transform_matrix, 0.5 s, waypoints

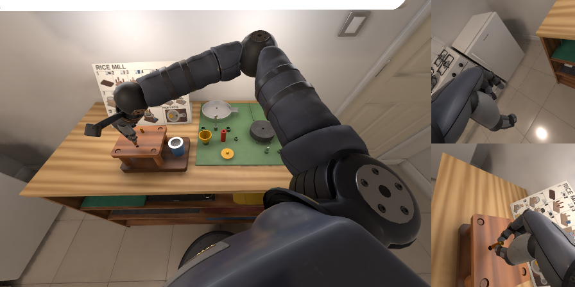R 553 21 165, 4 2 -100, 90 44 4, 0, tips 15 36 124, 17 55 126, 6 45 63, -10 43 56, -22 42 51. L 301 500 201, 0 0 -100, -88 -48 0, 37, tips 15 -11 124, 15 -83 125, 6 -44 74, -10 -40 66, -21 -39 60. Base. Head -34 52. Camera 113 -42 552, 52 -35 -78, -56 -83 0
right matrix: -0.444 0.895 0.035 0.553 0.896 0.444 0.017 0.021 0.000 0.039 -0.999 0.165; gripper: 0.000; thumb: 0.015 0.036 0.124; index: 0.017 0.055 0.126; middle: 0.006 0.045 0.063; ring: -0.010 0.043 0.056; little: -0.022 0.042 0.051
left matrix: 0.479 -0.878 0.000 0.301 -0.878 -0.479 -0.004 0.500 0.004 0.002 -1.000 0.201; gripper: 0.037; thumb: 0.015 -0.011 0.124; index: 0.015 -0.083 0.125; middle: 0.006 -0.044 0.074; ring: -0.010 -0.040 0.066; little: -0.021 -0.039 0.060
base: 0.000 0.000 0.000
head: -0.589 0.900

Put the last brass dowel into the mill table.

right matrix: -0.444 0.895 0.031 0.551 0.896 0.444 0.008 0.022 -0.006 0.032 -0.999 0.161; thumb: 0.017 0.047 0.121; index: 0.018 0.044 0.121; little: -0.021 0.041 0.051
left matrix: 0.479 -0.878 0.000 0.301 -0.878 -0.479 -0.005 0.500 0.004 0.003 -1.000 0.201; index: 0.016 -0.083 0.125; middle: 0.006 -0.044 0.073; little: -0.022 -0.039 0.059
